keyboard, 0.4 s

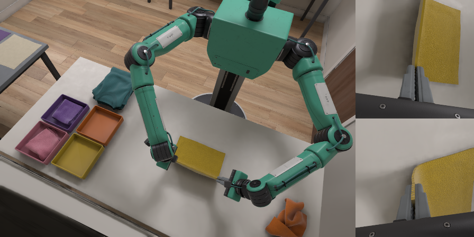R 4 965 335, 16 97 18, 40 -23 89, 3. L 223 932 233, -45 79 41, 40 -23 89, 3. Base. Camera 1049, 3 86 50, 100 -4 0

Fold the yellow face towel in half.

R> a13 f24 s31 i1 L> a13 f24 s33 i1 l1
